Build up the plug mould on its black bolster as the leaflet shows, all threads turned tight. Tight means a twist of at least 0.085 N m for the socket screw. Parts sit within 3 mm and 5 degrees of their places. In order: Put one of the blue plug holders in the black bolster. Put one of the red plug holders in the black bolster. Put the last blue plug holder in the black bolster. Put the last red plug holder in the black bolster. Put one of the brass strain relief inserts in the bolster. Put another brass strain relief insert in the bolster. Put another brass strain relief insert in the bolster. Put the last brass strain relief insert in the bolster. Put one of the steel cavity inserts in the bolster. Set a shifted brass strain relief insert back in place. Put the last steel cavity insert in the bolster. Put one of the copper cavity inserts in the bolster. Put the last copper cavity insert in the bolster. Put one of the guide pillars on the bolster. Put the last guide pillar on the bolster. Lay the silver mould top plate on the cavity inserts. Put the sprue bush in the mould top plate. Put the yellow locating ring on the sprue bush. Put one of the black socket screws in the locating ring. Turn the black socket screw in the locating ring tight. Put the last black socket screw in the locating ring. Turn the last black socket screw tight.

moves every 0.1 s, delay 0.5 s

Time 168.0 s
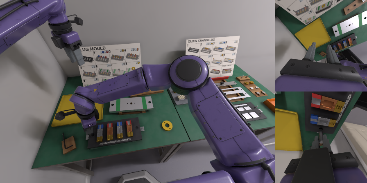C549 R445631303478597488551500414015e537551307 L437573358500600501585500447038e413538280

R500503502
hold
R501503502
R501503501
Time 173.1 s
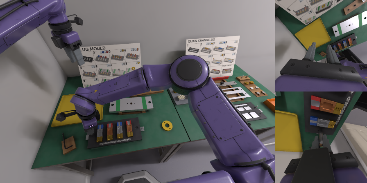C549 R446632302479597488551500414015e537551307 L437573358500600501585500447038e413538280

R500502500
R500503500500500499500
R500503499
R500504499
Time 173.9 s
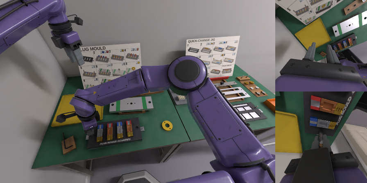C549 R446634302481598489551500414015e536552307 L437573358500600500585500447038e413538280

hold
R500504500
hold
R500503500
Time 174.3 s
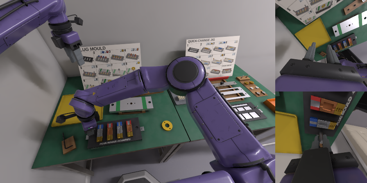C549 R446634302481598490551501414015e535552307 L437573358500600501585500447038e412538280

hold
R500500500500500500500
hold
hold
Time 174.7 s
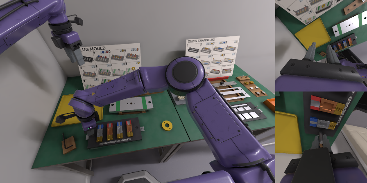C549 R446634303481598489551500414015e535552307 L437573358500600501585500447038e413538280

hold
hold
R500500500500500500515
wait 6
R500500500
R501493501
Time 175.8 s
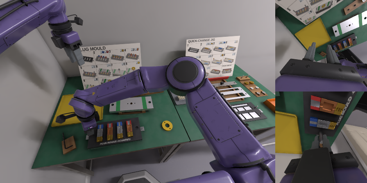C549 R446634302482598489551500414026e535552306 L437573358500600501585500447038e413538280

R502480502
R513473512501500499500
R531477527501500498500
R549486542502500497500
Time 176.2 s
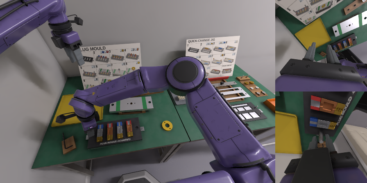C549 R446634302482598489551500414030e535552306 L437573358500600501585500447038e413538280

R560494551501500497500
R565498555502500496500e550492508
R566500555502500496500e548494505
R566500556502500496500e545495502
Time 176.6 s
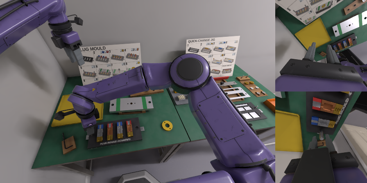C549 R449628305482598490551501414030e539548307 L437573358500600501585500447038e413538280

R565501555502500496500
R566501556502500496500
R566501556502500496500
R566501556502500495500
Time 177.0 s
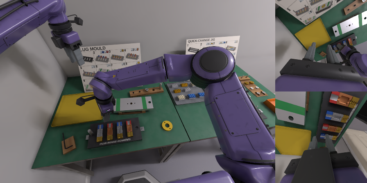C549 R469626322485599492551501414030e555546309 L437573358500600500585500447038e413538280

R566500556502500495500
R566500556502500495500
R566500556502500496500
R566501556502500496500
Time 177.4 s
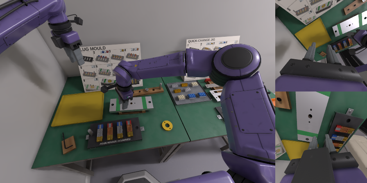C549 R490626339489599494551501414030e569546309 L437573358500600501585500447038e413538280

R566501556503500496500
R565501556503500496500
R564500555503500496500
R557503548502500496500
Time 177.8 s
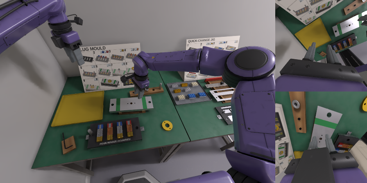C549 R513626359494600496551500414030e578547309 L437573358500600501585500447038e413538280

R544508537
R529510524501500497500
R515508513
hold
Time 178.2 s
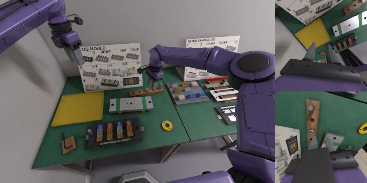C549 R532626374497600499551500414030e581551309 L437573358500600501585500447038e413538280

hold
R500500500501500500500
hold
hold
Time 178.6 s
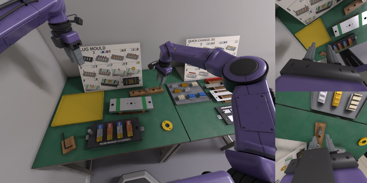C549 R544629384500600499551499414030e580555311 L437573358500600501585500447038e413538280

hold
R500508501
R502517501
R502525501e497509504
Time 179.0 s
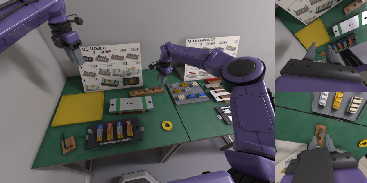C549 R544629384500600500551500414030e580555311 L437573358500600501585500447038e413538280

R502527501
R500520500
R500511500
hold
hold
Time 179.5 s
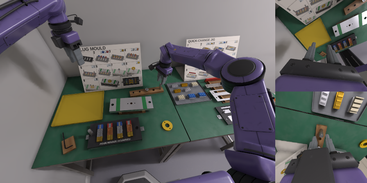C549 R544632385500600500551500414030e580557312 L437573358500600501585500447038e413538280

hold
R500500500500500500470
hold
hold
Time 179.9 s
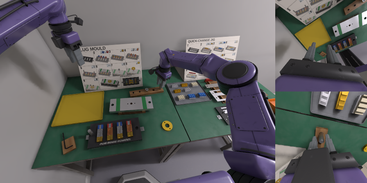C549 R544638385500600500551500414030e580559312 L437573358500600500585500447038e413538280

hold
hold
hold
R500493500
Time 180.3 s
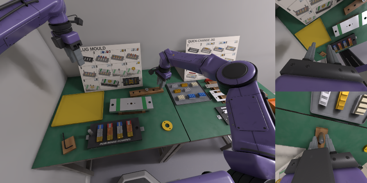C549 R544638385500600500551500414015e580559312 L437573358500600500585500447038e413538280

R500482499
R496470492
R489465479
R479469462
R471480447
R465490438
R463497433
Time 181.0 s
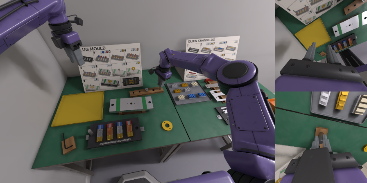C549 R544636385500600500551500414015e580557311 L437573358500600500585500447038e413538280

R461499431
R462500430
R461500430
R461500430
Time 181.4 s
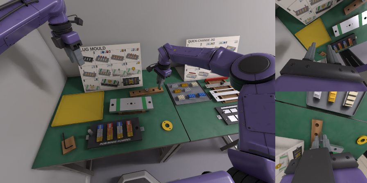C549 R538627373500600501551501414015e586548307 L437573358500600500585500447038e413538280

R461500431
R461500430e486487497
R462500431e481487498
R463501432e477488500
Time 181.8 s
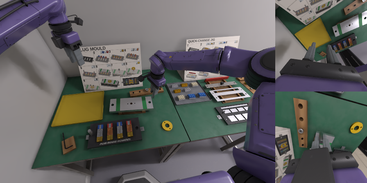C549 R526626352500600501551501414015e588543303 L437573358500600500585500447038e413538280

R468505441e477492502
R476511455
R485514472
hold
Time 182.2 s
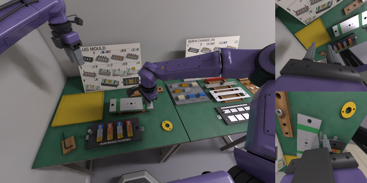C549 R513626330500600501551500414015e584539302 L437573358500600500585500447038e413538280

R497505495
hold
hold
hold
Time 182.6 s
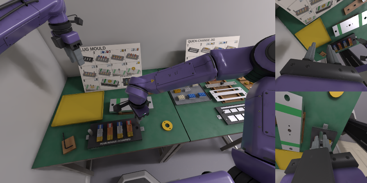C549 R503628313501600501551500414015e577537303 L437573358500600501585500447038e413538280

hold
R502501500
R503503501
R503505500
